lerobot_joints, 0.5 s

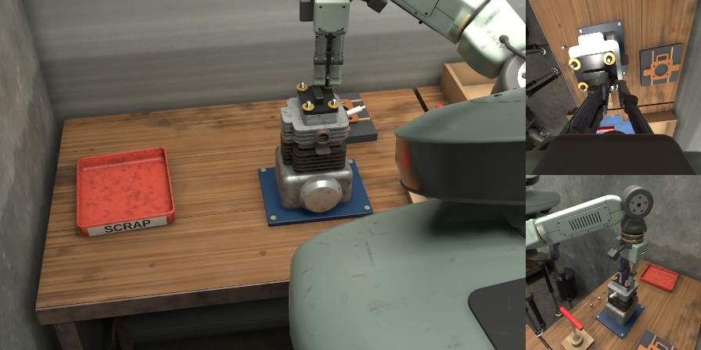R joints 50 122 -78 76 -61 107 141, 743 -49 248, 0 -1 -100, 96 -29 0, 14. Torso joints 606. Base. Camera -133 288 846, 73 -19 -66, -26 -97 -2
{"j1.pos": 50.5, "j2.pos": 121.6, "j3.pos": -77.8, "j4.pos": 76.5, "j5.pos": -61.0, "j6.pos": 107.4, "j7.pos": 140.6, "grip.pos": 12, "t1.pos": 606.2, "forward.pos": 0.0, "left.pos": 0.0, "turn_left.pos": 0.0}

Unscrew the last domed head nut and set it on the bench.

{"j1.pos": 48.9, "j2.pos": 115.6, "j3.pos": -70.3, "j4.pos": 76.9, "j5.pos": -67.7, "j6.pos": 113.0, "j7.pos": 84.8, "grip.pos": 7, "t1.pos": 605.2, "forward.pos": 0.0, "left.pos": 0.0, "turn_left.pos": 0.0}
